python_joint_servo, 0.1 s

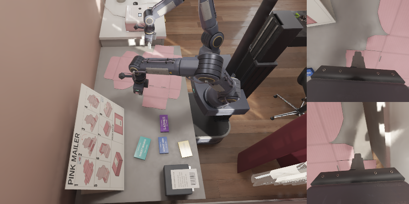R joints -18 27 -25 99 -11 55 13, 465 -251 35, 0 1 -100, -19 -98 -1, 0. L joints -5 36 10 82 -27 70 14, 526 157 68, 0 0 -100, -18 -98 0, 0. Torso joints 366. Base. Camera 484 699 878, -3 -51 -86, -100 4 1
right.servo_j([-0.314, 0.469, -0.433, 1.721, -0.184, 0.968, 0.221])
right.gripper.move(0.000)
left.servo_j([-0.093, 0.627, 0.168, 1.427, -0.472, 1.221, 0.249])
left.gripper.move(0.000)
torso.move(0.366)
base.move(0.000, 0.000, 0.000)

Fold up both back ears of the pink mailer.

right.servo_j([-0.295, 0.492, -0.434, 1.730, -0.182, 0.925, 0.212])
left.servo_j([-0.109, 0.736, 0.155, 1.394, -0.494, 1.144, 0.276])
